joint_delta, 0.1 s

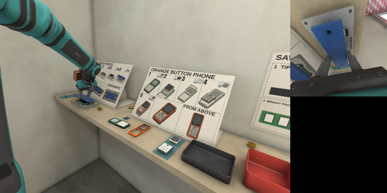R joints -15 0 115 31 51 -70, 644 248 53, 18 47 -87, -93 37 0, 48. Camera -39 -373 319, 92 28 -28, 30 -95 5

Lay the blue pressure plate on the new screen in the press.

R500501504500496499490
